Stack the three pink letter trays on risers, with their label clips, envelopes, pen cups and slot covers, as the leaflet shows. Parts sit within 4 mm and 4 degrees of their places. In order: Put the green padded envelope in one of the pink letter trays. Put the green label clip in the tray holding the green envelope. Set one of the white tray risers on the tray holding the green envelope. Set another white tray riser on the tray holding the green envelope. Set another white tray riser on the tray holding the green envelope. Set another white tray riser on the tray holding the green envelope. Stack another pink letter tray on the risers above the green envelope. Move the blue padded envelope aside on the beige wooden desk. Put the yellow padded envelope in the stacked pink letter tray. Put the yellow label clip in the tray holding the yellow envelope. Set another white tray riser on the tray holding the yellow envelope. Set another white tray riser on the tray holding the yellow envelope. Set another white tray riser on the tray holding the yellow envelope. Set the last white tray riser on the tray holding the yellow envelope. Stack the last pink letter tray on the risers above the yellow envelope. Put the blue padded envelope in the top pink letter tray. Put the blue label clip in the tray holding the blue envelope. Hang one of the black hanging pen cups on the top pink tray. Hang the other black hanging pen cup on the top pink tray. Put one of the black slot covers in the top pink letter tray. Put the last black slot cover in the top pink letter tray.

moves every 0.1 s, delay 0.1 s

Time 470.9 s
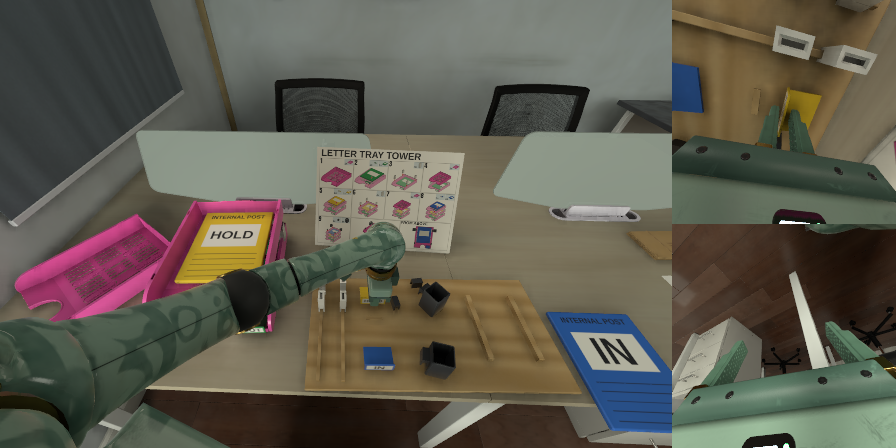C544 R587675232515591540406500534110e537598158 L525660343500600500502500600002e462596306 E520544

L499491500
L498476500
L492463504
L484455509
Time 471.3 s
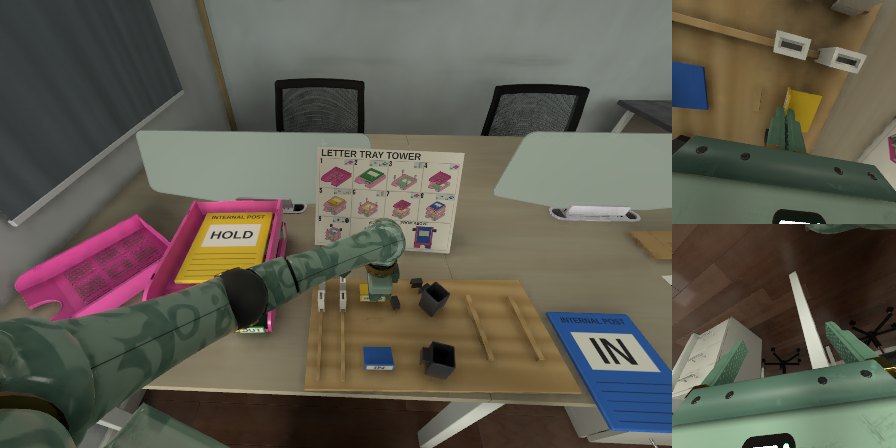C544 R587675232515591540406500534110e537598158 L525655343500600500502500600001e461596307 E520544

L473458515
L463466520500499500500
L456472522
L453477521499499501500
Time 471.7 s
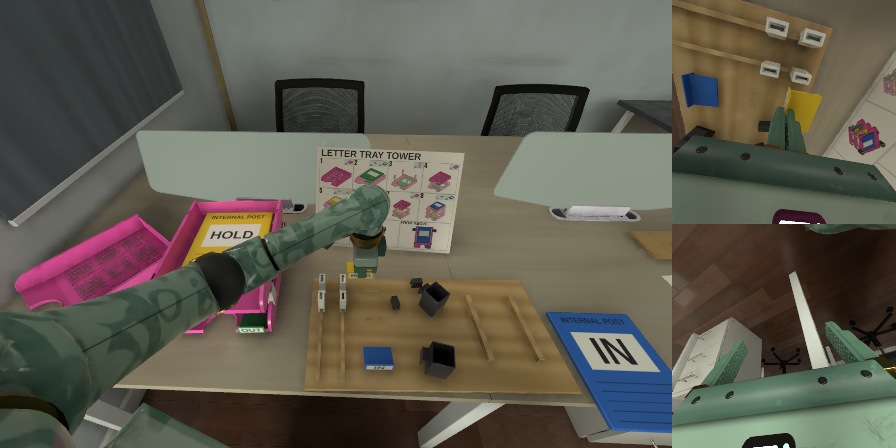C544 R587675232514590540406500534110e537598158 L514638349501600501501499600001e450592312 E520544

L452478518
L451477513
L450476505500499500500
L450475496e454487497
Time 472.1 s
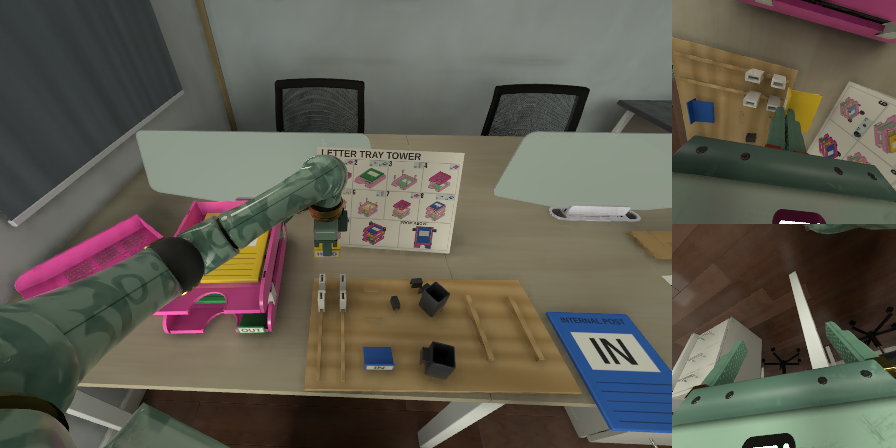C544 R587675232514590540406500534110e537598158 L496629357500600500500500600001e434587315 E520544

L452477486499499501500e453487493
L454480476
L458488467499499501500
L461494460
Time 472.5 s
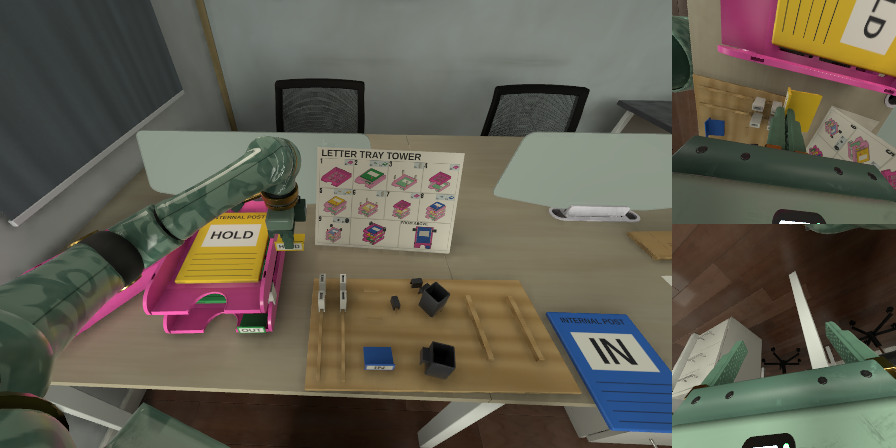C544 R587675232514590540406500534110e537598158 L472618352500600501499499600001e413581312 E520544

L465499455498499500500e454489473
L468501453e458489470
L473506456e464488470
L479513465e473491474
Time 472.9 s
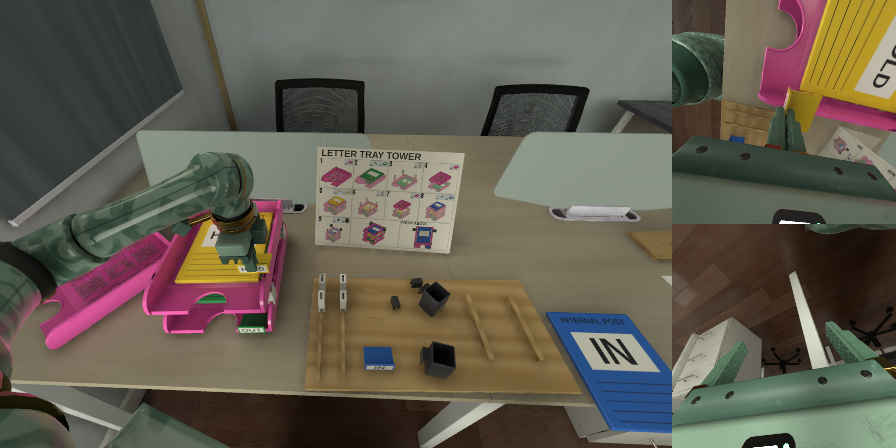C544 R587675232515590540406500534110e537598158 L458616337501600501497499600001e392576301 E520544

L487513477e483496482
L494507490
L499501498
hold
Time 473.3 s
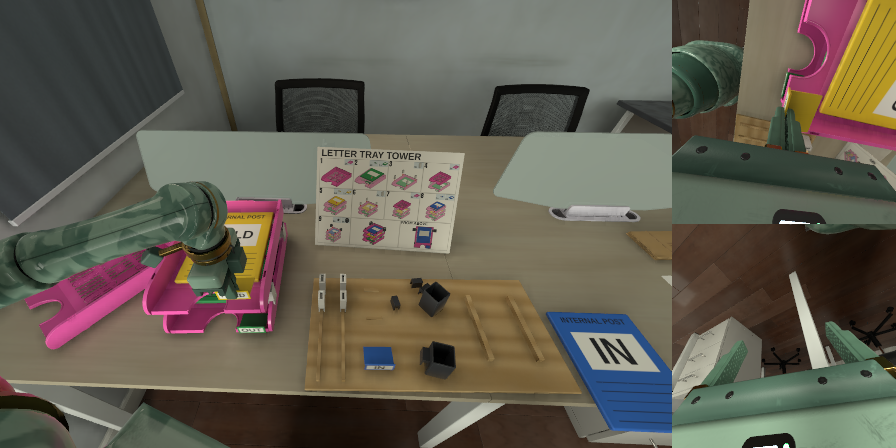C544 R587675232515590540406500534110e537598158 L450621324500600500497500600001e384573293 E520544

hold
hold
L501511498500500501500
L501522497
L501529499
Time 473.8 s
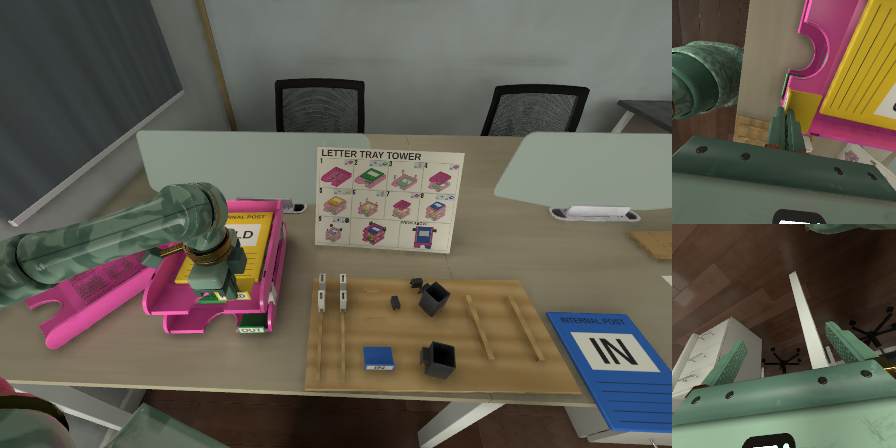C544 R587675232515591540406500534110e537598158 L450623324500600500497500600001e384574293 E520544

L501530500
L500524502
L500516503
L500507502
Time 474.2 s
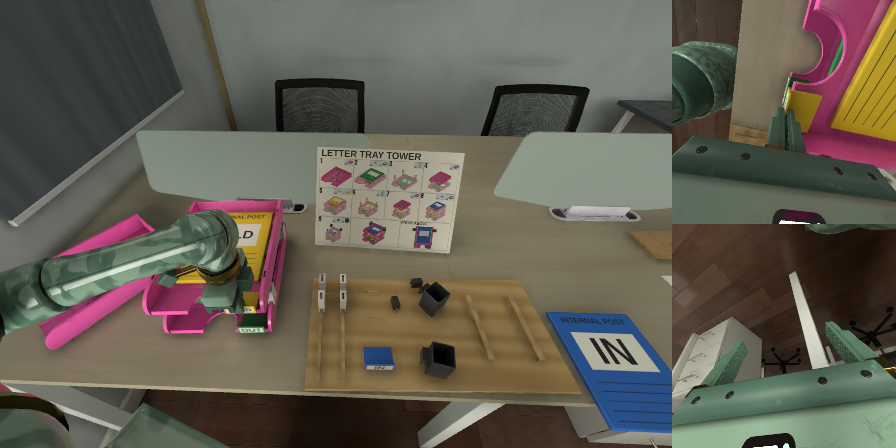C544 R587675232515591540406500534110e537598158 L450635324499600500496500600001e386581289 E520544

hold
hold
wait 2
L500501500501500500534
hold
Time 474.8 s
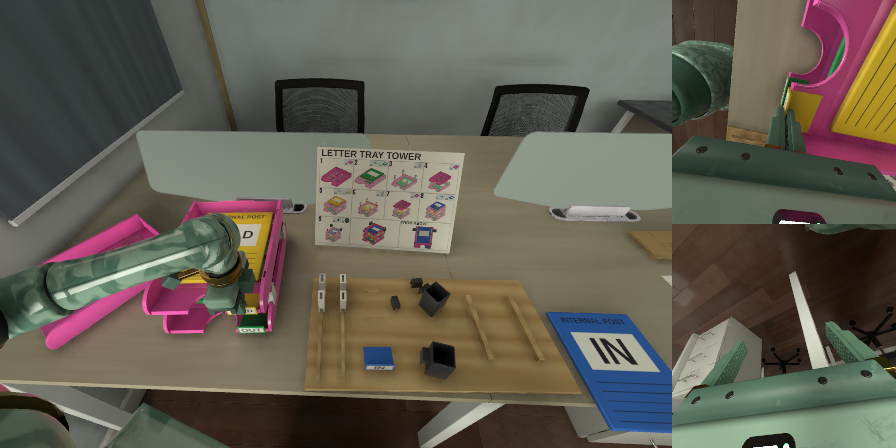C544 R587675232515591540406500534110e537598158 L450637324499600500496500600001e386582289 E520544

hold
L500499500
L501491500e501499502
L503476502501498500500e500492507
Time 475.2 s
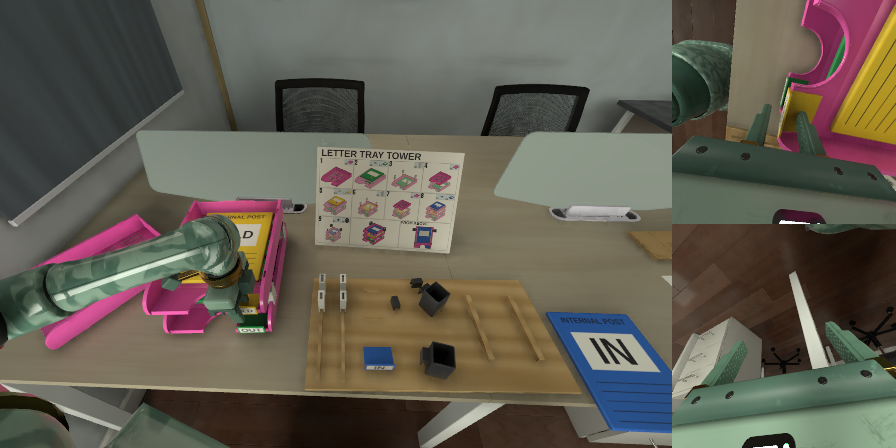C544 R587675232515591540406500534110e537598158 L450637324499600501496499600035e386582289 E520544

L509467506503493499500e502489513
L516467512505488497500
L521476515507485496500
L522488515507483495500
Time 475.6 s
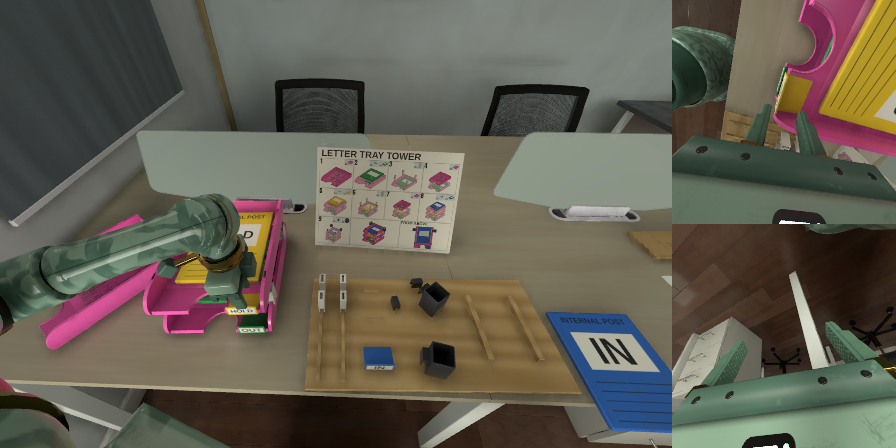C544 R587675232515590540406500534110e537598158 L454625327501600506486495599035e388579294 E520544

L522497514507483495500
L521502514507483495500
L521505513506483494500
L520506511505483494500
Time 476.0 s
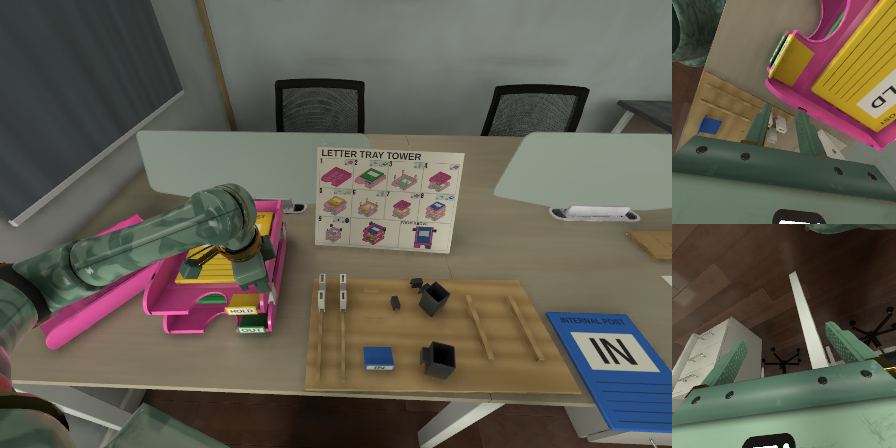C544 R587675232515591540406500534110e537598158 L464622334505598517461486591035e394583298 E520544

L519507510506483495500e518518500
L519510510506483495500
L518513509505483494500
L517514507504483494500
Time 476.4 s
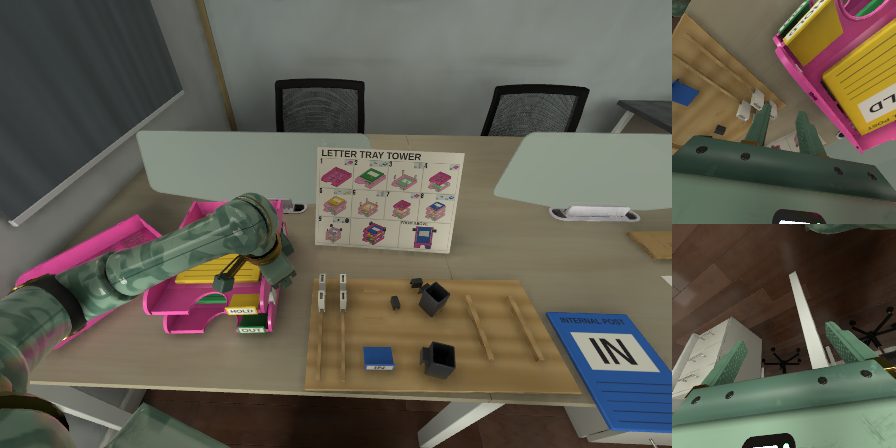C544 R587675232515591540406500534110e537598158 L471625338507596525440484578035e402590298 E520544

L517515506504483494500
L516515506504482494500
L515514504503482494500
L515514503503483494500
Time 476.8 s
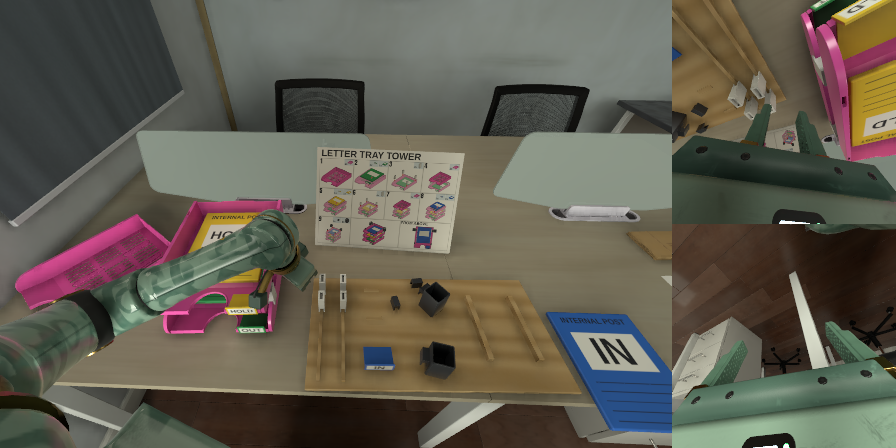C544 R587675232515591540406500534110e537598158 L480633342507594534418486555035e409597296 E520544

L515514503503483494500
L514514502503482494500
L514514500502482495500
L513513499502482495500
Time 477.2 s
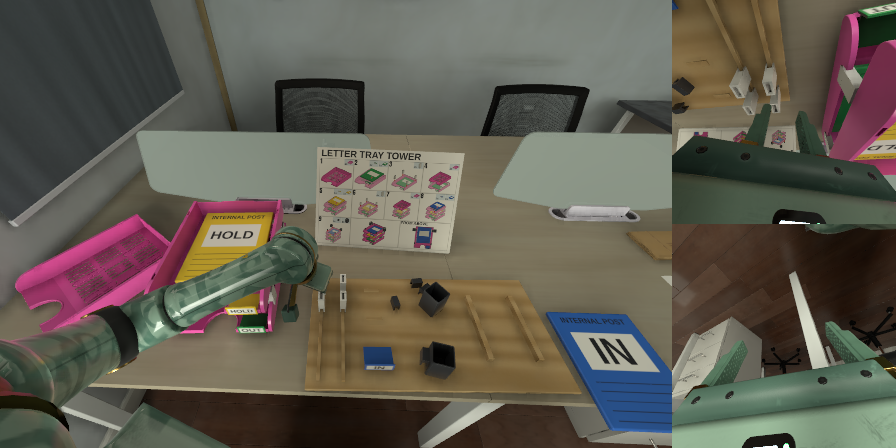C544 R587675232515591540406500534110e537598158 L485638343506592538406492534035e417604293 E520544

L512512499502484495500
L510510499502486496500
L507506499501491497500
L503503499501496499500
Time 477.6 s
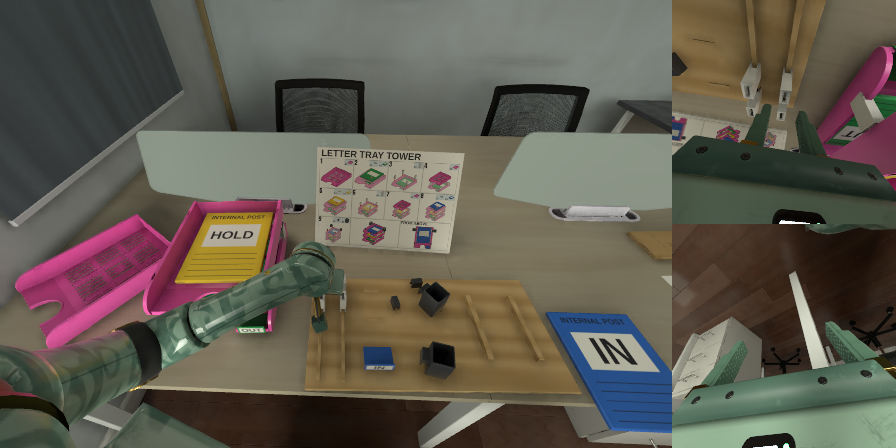C544 R587675232515591540406500534110e537598158 L491644342502591542400498508035e425609290 E520544

hold
hold
hold
hold
L498509503499499499500
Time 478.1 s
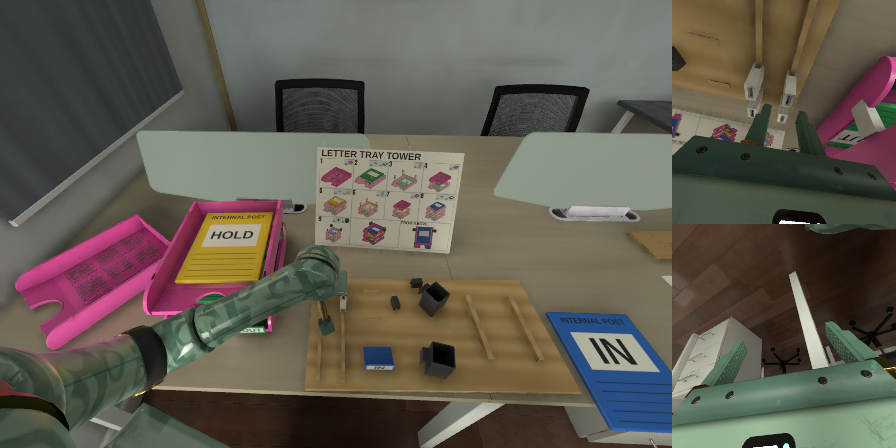C544 R587675232515591540406500534110e537598158 L492645342500590543400499502035e426610289 E520544

L497518506
L497524504
L498526501
L499523500
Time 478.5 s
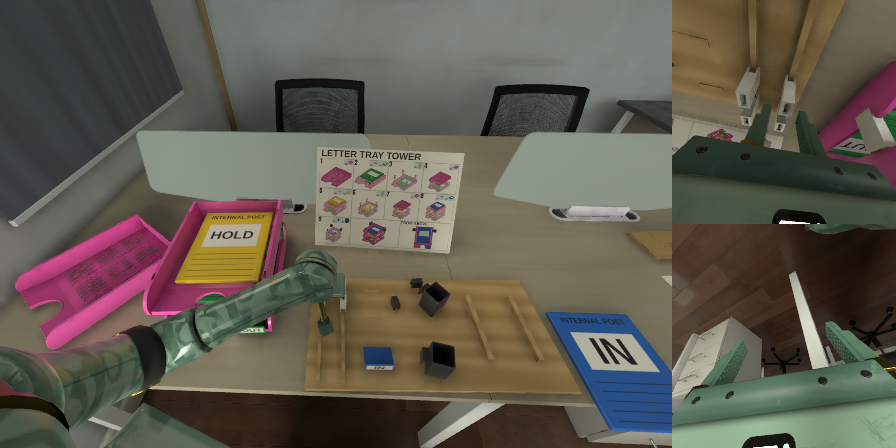C544 R587675232515591540406500534110e537598158 L491652344500591542400500501035e425610289 E520544

L500517500
L500509500
hold
hold
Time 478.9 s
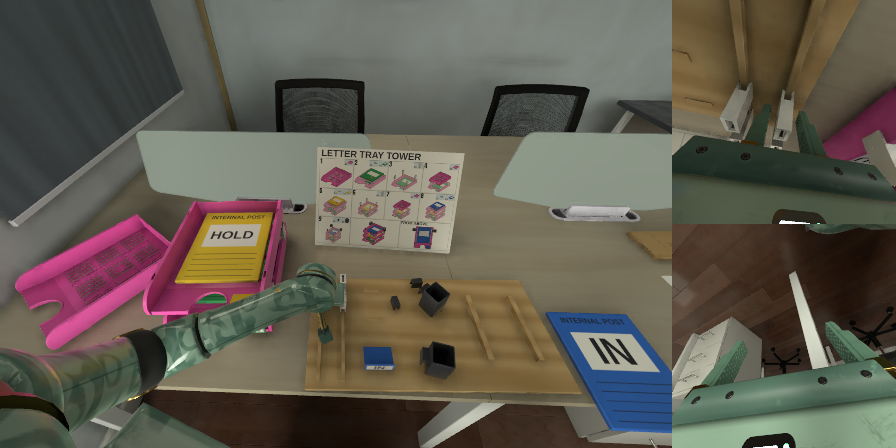C544 R587675232515591540406500534110e537598158 L491660344500591542400500501035e425610288 E520544

hold
hold
L500500500500500500465
hold
hold
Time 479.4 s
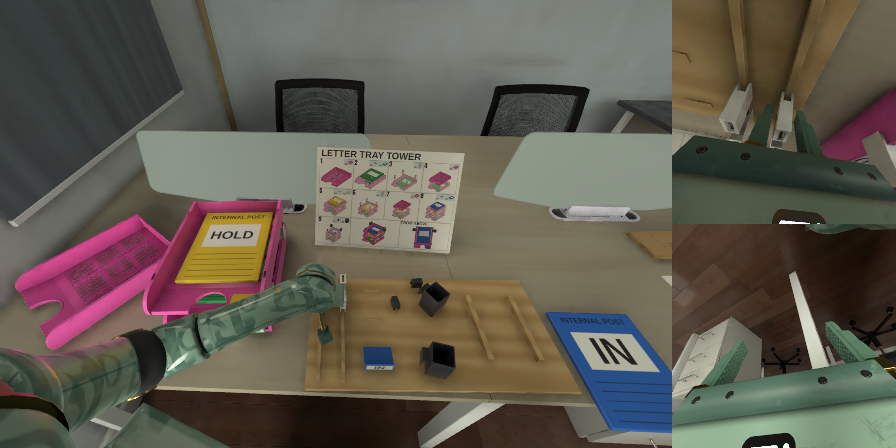C544 R587675232515591540406500534110e537598158 L491660344501591542400500501030e425610288 E520544

hold
L500491500
L500476500e499498504
L499464501e499496506
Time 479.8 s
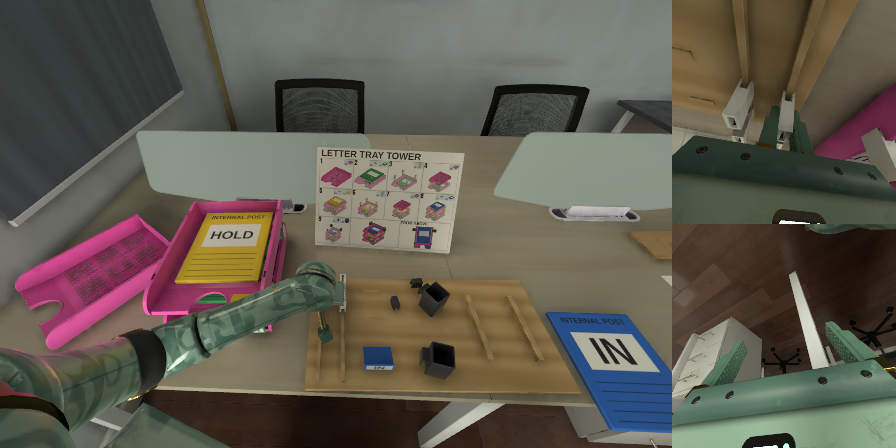C544 R587675232515591540406500534110e537598158 L491658344501591542400500501015e425610288 E520544

L495459505e500496508
L488459513500499500500e498493510
L480462523
L474464530
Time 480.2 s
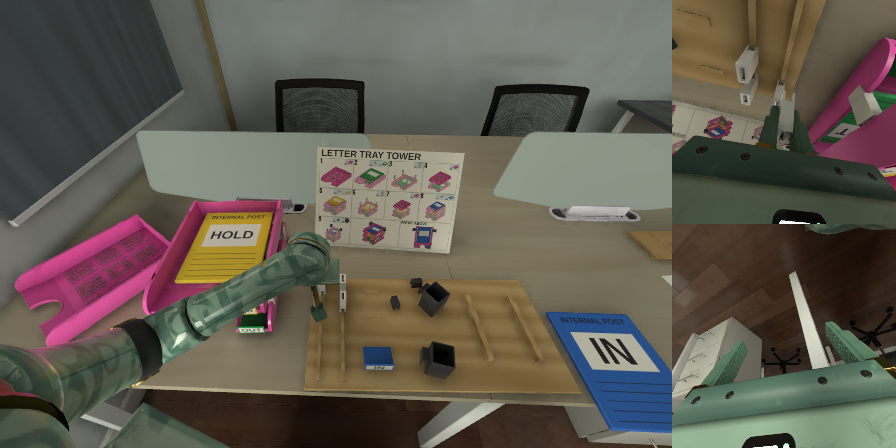C544 R587675232515590540406500534110e537598158 L487640348501591542400501501015e424608291 E520544

L470467533
L470468532500499501500
L469468532
L467472531
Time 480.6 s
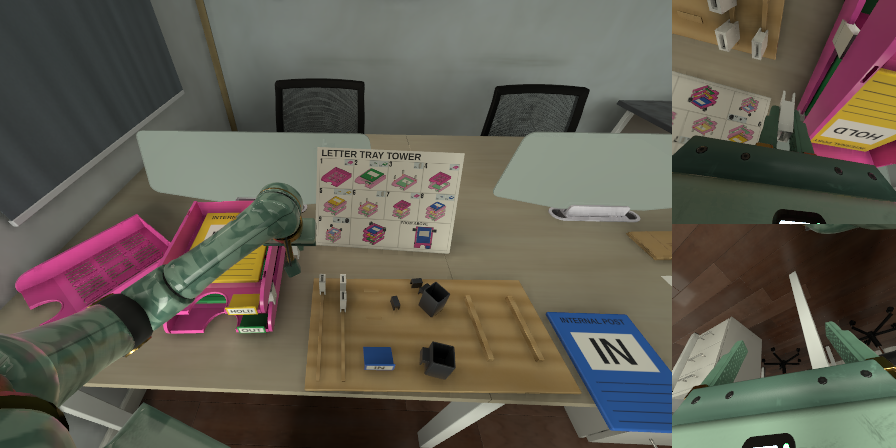C544 R587675232515590540406500534110e537598158 L476628360500591542400500500015e418601298 E520544

L463477532
L459485532501499500500
L456492531
L454497528
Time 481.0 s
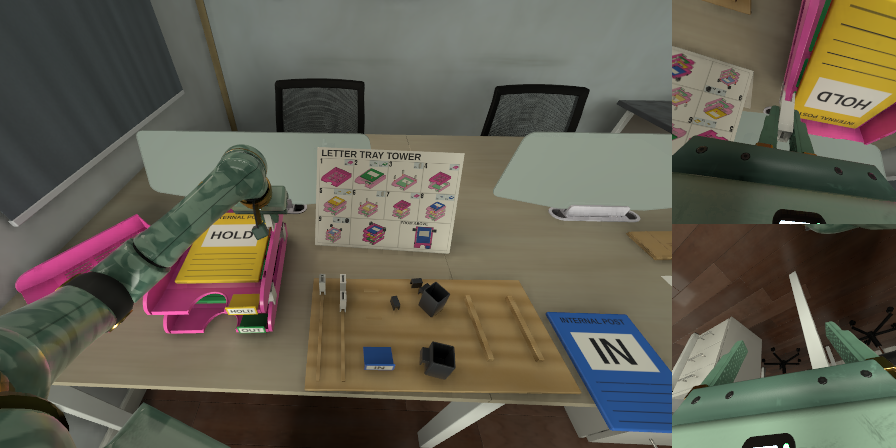C544 R587675232515590540406500534110e537598158 L458618376500591542400500499015e411593303 E520544

L452499526500499500500
L451499523
L450499520501499501500
L449499516
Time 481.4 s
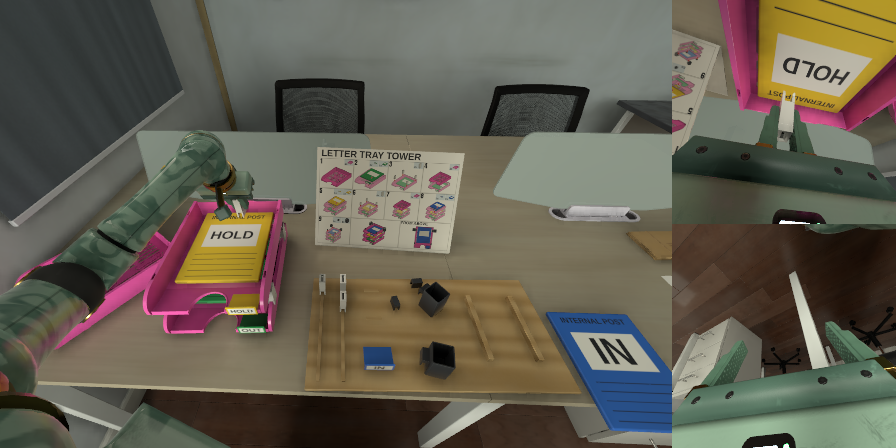C544 R587675232515590540406500534110e537598158 L439618386500591541400501499015e403587302 E520544

L448499514
L446499512
L446499511
L451499509501499501500
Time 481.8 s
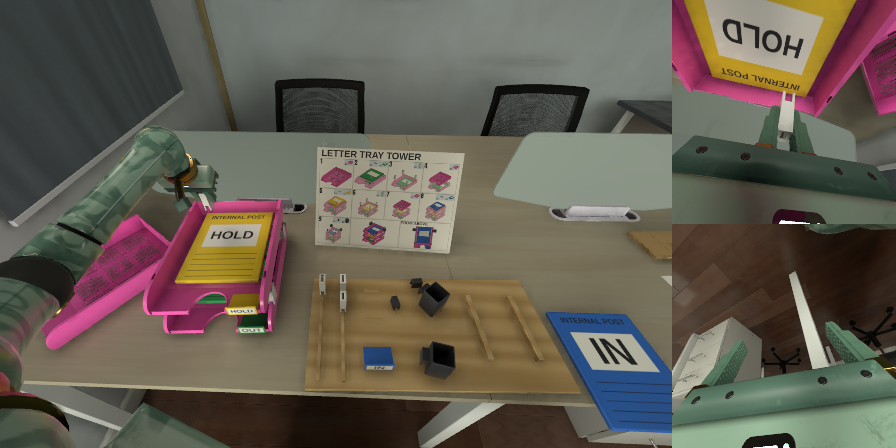C544 R587675232515590540406500534110e537598158 L413618392500591542400501498015e396582300 E520544

L459499507
L472499504500499501500
L487499501
hold
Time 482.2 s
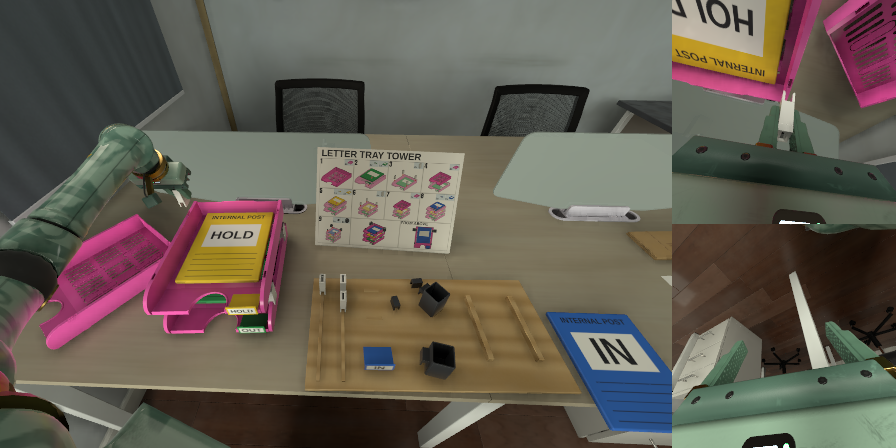C544 R587675232515590540406500534110e537598158 L398618395499591542400500497015e393578300 E520544

hold
L501500500
hold
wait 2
L501506499501500499500
